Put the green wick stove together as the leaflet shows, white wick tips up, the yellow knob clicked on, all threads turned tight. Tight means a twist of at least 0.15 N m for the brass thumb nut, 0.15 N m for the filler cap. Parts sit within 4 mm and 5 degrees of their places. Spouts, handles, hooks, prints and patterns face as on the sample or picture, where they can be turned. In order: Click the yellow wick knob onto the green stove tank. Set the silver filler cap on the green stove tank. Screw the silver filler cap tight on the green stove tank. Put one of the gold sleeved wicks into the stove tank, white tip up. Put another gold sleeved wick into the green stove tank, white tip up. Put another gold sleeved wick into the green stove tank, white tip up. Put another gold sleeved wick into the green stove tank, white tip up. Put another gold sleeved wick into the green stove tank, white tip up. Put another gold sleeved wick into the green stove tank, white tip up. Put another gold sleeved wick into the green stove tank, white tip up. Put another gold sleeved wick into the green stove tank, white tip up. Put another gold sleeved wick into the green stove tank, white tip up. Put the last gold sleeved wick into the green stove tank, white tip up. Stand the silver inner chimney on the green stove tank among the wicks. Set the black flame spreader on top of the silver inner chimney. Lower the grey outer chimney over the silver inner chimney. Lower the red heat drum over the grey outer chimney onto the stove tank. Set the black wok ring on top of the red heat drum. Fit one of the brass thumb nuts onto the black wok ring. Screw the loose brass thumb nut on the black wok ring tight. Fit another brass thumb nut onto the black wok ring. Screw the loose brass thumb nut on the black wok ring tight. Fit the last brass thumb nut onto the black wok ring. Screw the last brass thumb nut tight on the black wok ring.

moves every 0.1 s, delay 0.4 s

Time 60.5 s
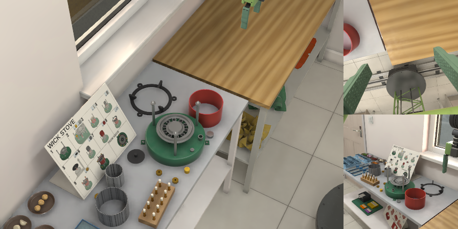C549 R575786619500600500550500587104e636639567

hold
B500502500
B500508500
B500517500
B500527500
B500535500
B500542499
B500548499
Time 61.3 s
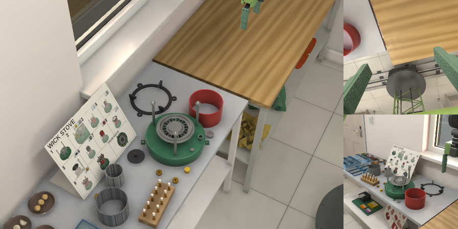C549 R574786617500600500550500587104e635639566

B500554499
B500559500
B500563500
B499566499
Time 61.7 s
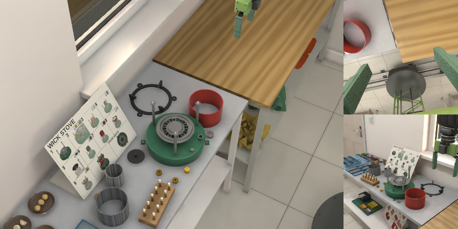C549 R567786604500600500550500587104e628639554

B499567499
B500567499
B500566500
B500565500
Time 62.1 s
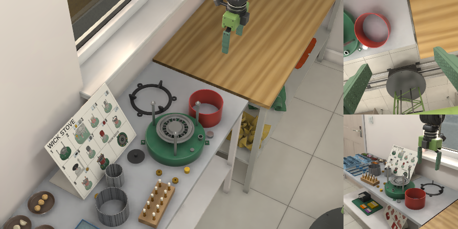C549 R554786582500600500550500587104e616639533

B500562499
B499557499
B499552499
B500546500
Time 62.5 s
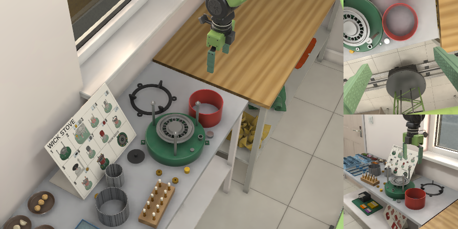C549 R540786557500600500550500586104e602639508

B500539500
B500531500
B500522499
B500514500
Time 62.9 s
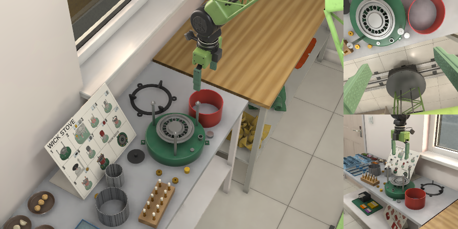C549 R528786537500600500551500586104e590639487

hold
hold
hold
hold
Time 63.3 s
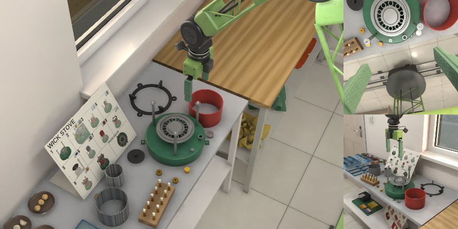C549 R522786526500600500551500586104e583639475

hold
hold
R505504492500494500500
R511508484500488500500
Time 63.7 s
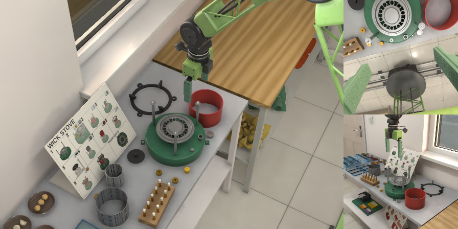C549 R522786526500600500551500586104e582639474

R516510478500484500500
R517511477500482500500
R515511479500484500500
R512508483500487500500
R507505490500492500500
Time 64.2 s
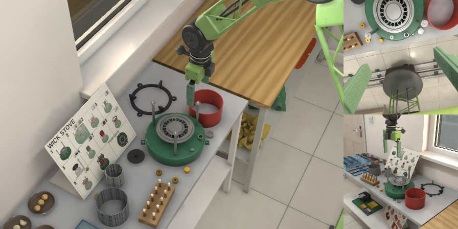C549 R524787522500600500543500590104e583638473

hold
hold
hold
R498505498500507500460
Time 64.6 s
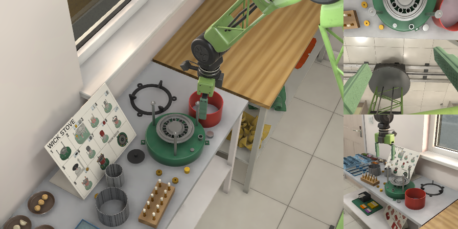C549 R531792514500600500521500598104e584636470

R495512496500513500460
R493520494500517500460
R493525493500518500460
R492528492499519500460
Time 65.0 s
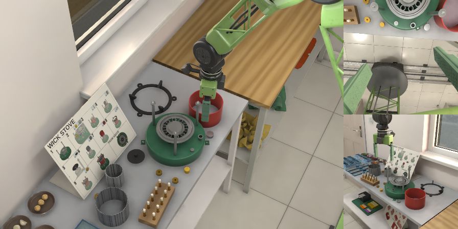C549 R531792513500600500518500598104e584636469

R491528492499519500469
R491529492500519500500
R492529492500519500500
R492530492500520500500
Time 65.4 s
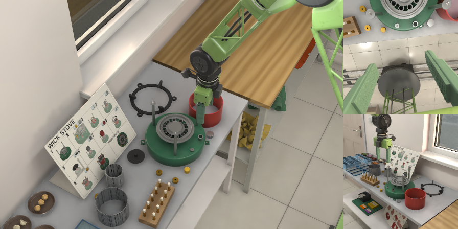C549 R529800511500600500540500592068e578640471

R492530492500519500500
R491530492500519500500
R492530492500519500500
R492532492500519500500
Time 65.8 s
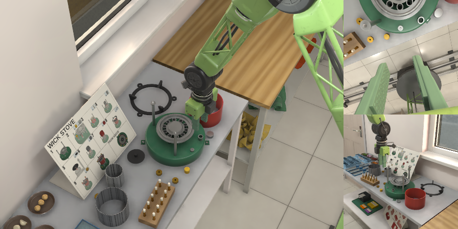C549 R525812507500600500564500577037e568647475

R492535492500519500500
R491539492500519500500
R491543492500518500500
R493548494500516500500
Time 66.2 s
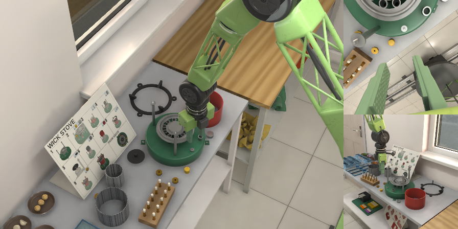C549 R522825504500600500583500555037e558655478

R495549495500513500500
R497540497500508501500
R498526498
R500512500
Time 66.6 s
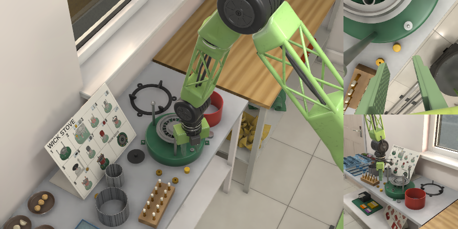C549 R518842500501600499595500530037e545668482

hold
R500500500
hold
R500501500
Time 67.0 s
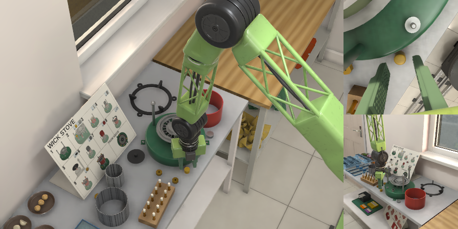C549 R517858499500600499599500517037e535682487

R500505500
R500511499
R499514499
R500512500501500500500
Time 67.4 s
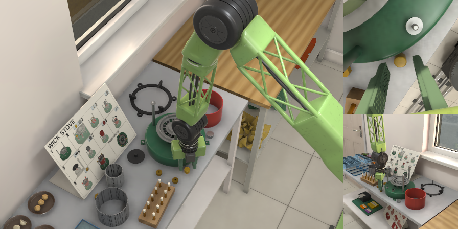C549 R516860499500600499598500517037e534683488

R500508500
hold
hold
R500499500500500500473
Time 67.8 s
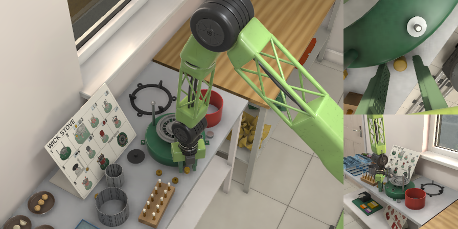C549 R516864499500600500598500517037e532687489

R500500500
hold
hold
hold
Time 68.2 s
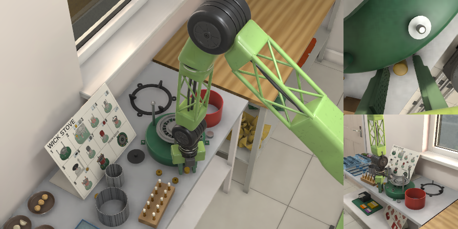C549 R516865498500600500598500517037e531688489

hold
hold
hold
R500490500
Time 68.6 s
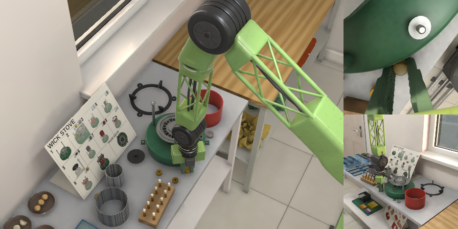C549 R516865498500600500598500517020e531688489

R500478500
R500463500
R500454501500499499500
R501448504500496499500
R502451507500492500500
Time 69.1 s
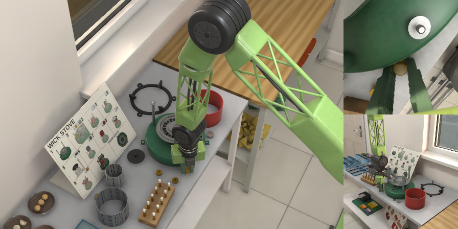C549 R516864499500600500598500517019e532687489

R503464510499487500500
R504477512500483500500
R505491514500482500500
R506499514500481500500
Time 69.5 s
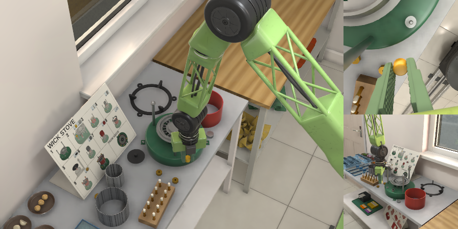C549 R516846499500600500598500520019e542671483

R505504514500481499500
R504506513500481499500
R504508512500482500500
R503510511500482500500
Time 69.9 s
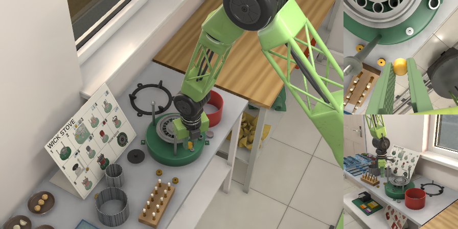C549 R518834504500600500591500541019e551663482

R503510509500481500500
R502511507500481500500
R502510504500484500500
R501510502500487500500
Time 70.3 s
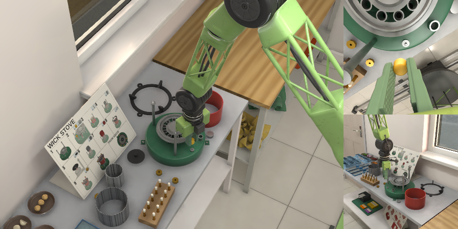C549 R520837510501600500576500565019e552665486

R501506501500492500500
hold
hold
R500506500
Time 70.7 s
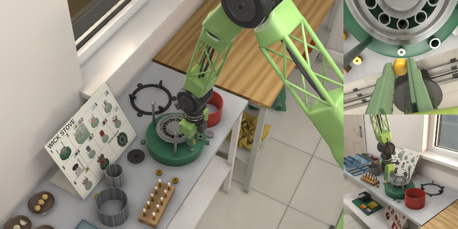C549 R521841513501600500556500583019e550669490

R500513500500500501500
R500515500
R500513500
R500511500
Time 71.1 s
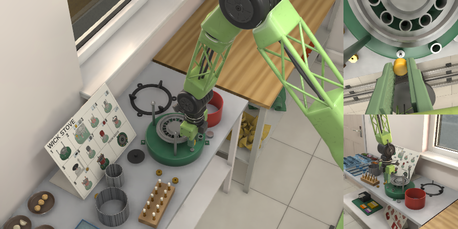C549 R521843513501600500550500587019e549670491

R500509500
R500506500
R500506500
R500506500
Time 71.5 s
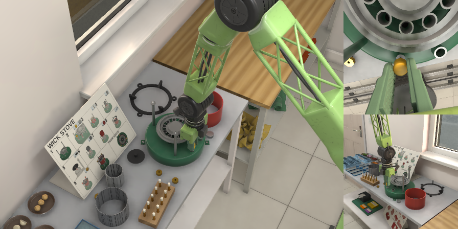C549 R521848513500600500550500587019e547674494

R500505500
hold
hold
R500507500
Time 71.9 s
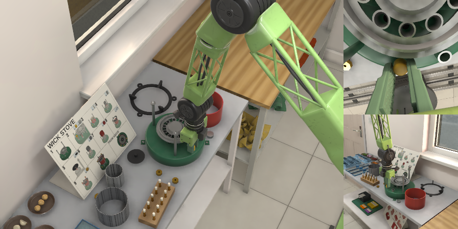C549 R521852513500600500550500587019e545677495

R500508500
R500509500
hold
hold
R500510500
R500512500
hold
hold
R500514500
R500515500
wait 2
R500511500
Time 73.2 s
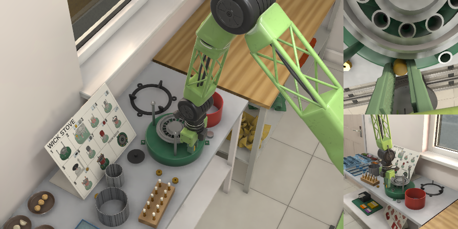C549 R521852513499600500550500587019e545677495

R500509500
R500506500
R500503499
R500500499
R500498500
hold
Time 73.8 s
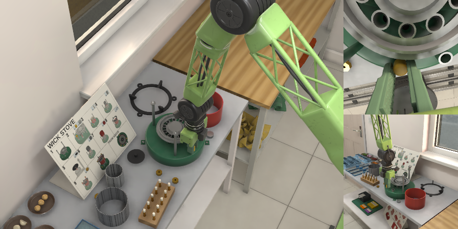C549 R521852513500600500550500587019e545677495

hold
R500499500500500500510
R500500500500500500507
hold
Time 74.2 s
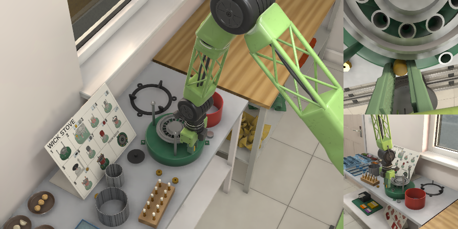C549 R521852513500600500550500587019e545677495

R500500500
R500494499
R500488499
R500481500
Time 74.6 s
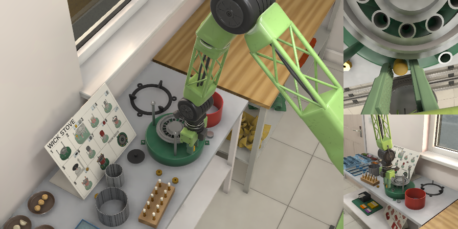C549 R521852513500600500550500587026e545677495

R500477501
R500479500
R500486500
R500493500
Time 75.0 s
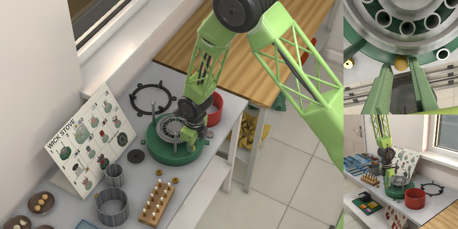C549 R521848513500600500550500587026e546675494

hold
hold
hold
B500498500
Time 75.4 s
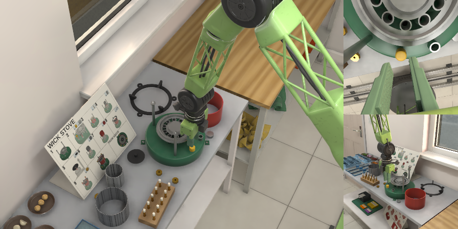C549 R521841513500600500550500587026e551668491

B500490500
B500478500
B500467500
B500465500
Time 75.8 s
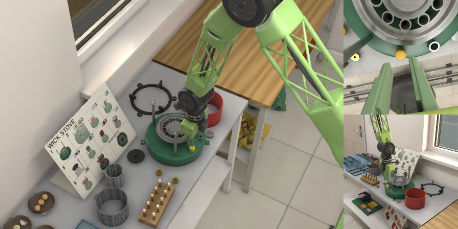C549 R521840513500600500550500587026e551668490

B500474500
hold
hold
hold
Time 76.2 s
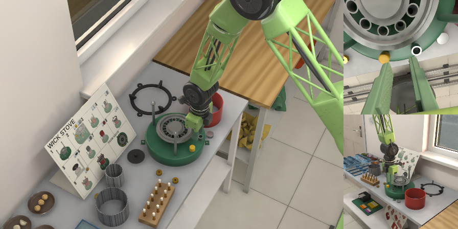C549 R526840522500600500550500587026e555668497

hold
hold
R505499507503497502510
R511500514506494504500
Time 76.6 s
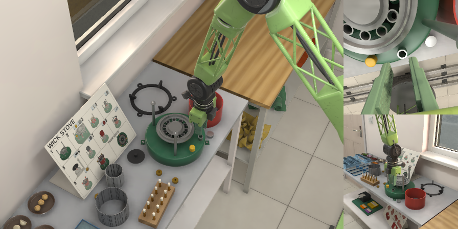C549 R528840525500600500550500587026e559668503

R516503520506492506500
R518507523506491506500
R519512524506491507500
R515519519505489508500
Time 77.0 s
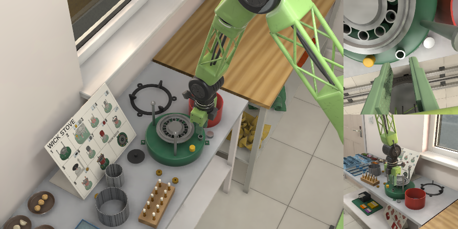C549 R530840527498600503547499588030e559667503

R510526515502488509500
R506531510500488510500
R502531505499489509500
R499525501499492507500
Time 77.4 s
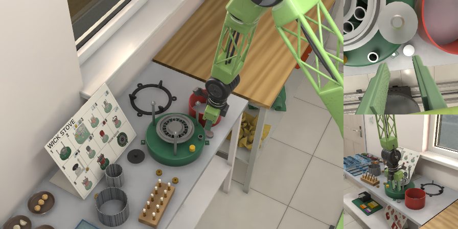C549 R537844537487599511536495593036e564668511

R500516500499495505500
R500508499499497503500
hold
hold
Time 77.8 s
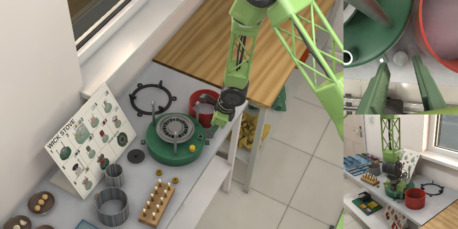C549 R539857540473596507520499598036e565680525

hold
R500505501
R500510501
R500512501
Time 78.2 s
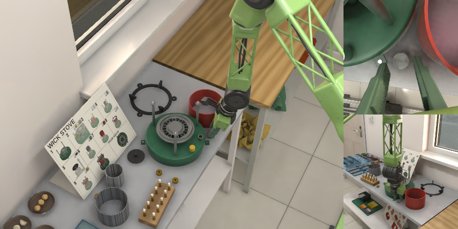C549 R539860540469595505517500599036e565684530

R500510500501501500500
hold
hold
R500500500
R500501500500500500480
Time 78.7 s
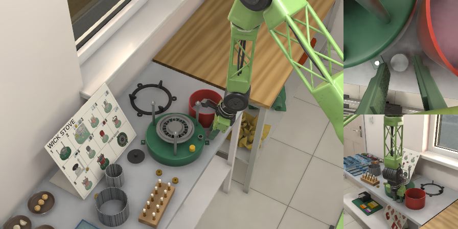C549 R539863540470595505517500599036e564687531

hold
hold
hold
hold
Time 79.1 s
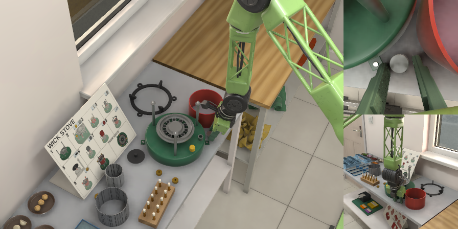C549 R539864540470595506518499598036e563689532

hold
hold
hold
R500492500500501500500
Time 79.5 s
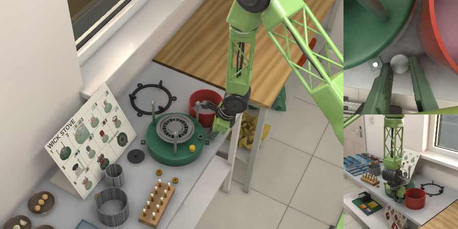C549 R539864540470595506518499598026e563689532

R500482500501502500500
R500468501502505501500
R499458501502508502500
R498452500502509502500
R495452497502509502500
R490457488502509502500
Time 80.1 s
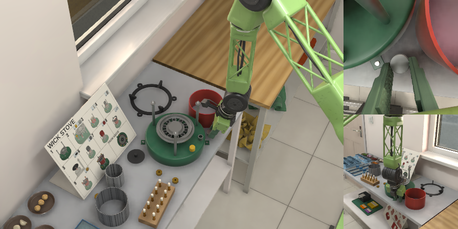C549 R539861540470595507519499598026e564686530

R485466480501508501500
R481488473499506499500
R480508471497504498500
R485517478496503498500
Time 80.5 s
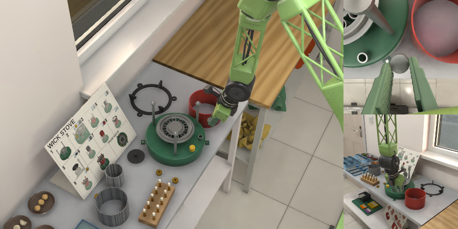C549 R538842540468594514531497595026e571669518

R493515488497503498500
R498510496
hold
hold
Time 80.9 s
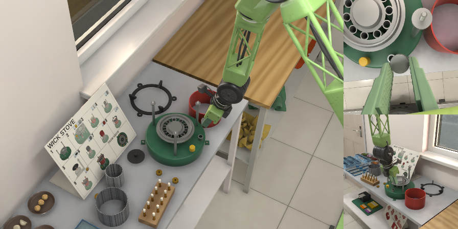C549 R530836528471594515541498591026e564664504

hold
hold
hold
R500506500
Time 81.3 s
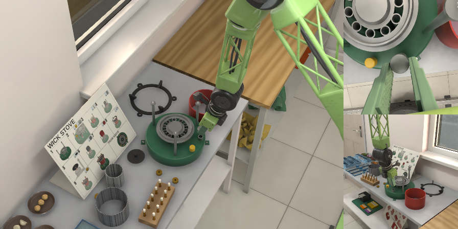C549 R529840526472595514543499591026e562666505

R500514500
R500518500
R500517500
R500513500
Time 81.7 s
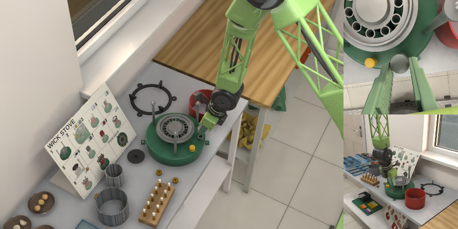C549 R529840526472595514542499591026e562666505

R500510500
R500507500
R500505500
R500503500
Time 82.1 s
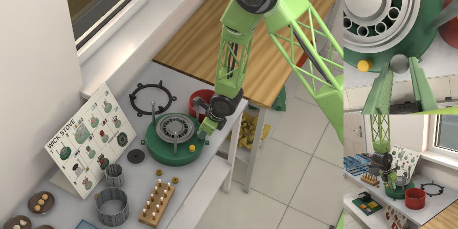C549 R529847526472595514542499591026e558671508

hold
R501501500499500500500
hold
hold
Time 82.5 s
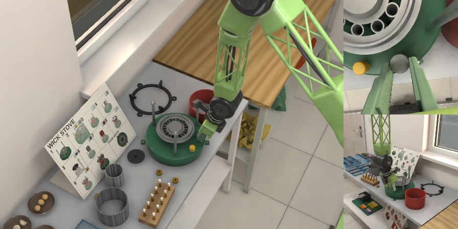C549 R529850526472595514542499591026e556675510

R500500500500500500500
hold
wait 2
R500500500
hold
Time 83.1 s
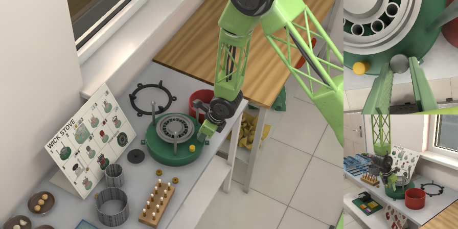C549 R529850526472595514542499591026e556675510

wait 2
R500500500500500500510
R500500500500500500506
hold
R500501500499500497500
R500501501498500491500
R500501501496500487500
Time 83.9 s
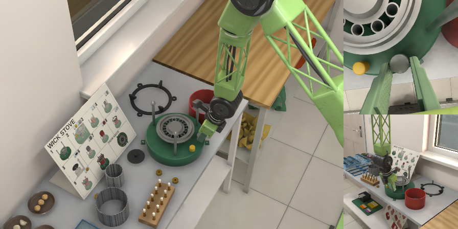C549 R529850526472595514542499591034e556675510

R500501501494500485500
R500501501492500486500
R499500499492501488500
R499499498494501492500
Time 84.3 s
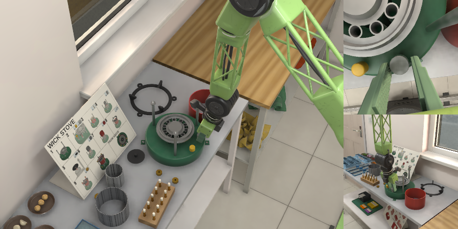C549 R529850527480597512542498591032e556674509

R499500499497500497500
hold
R501500500500500500485
hold
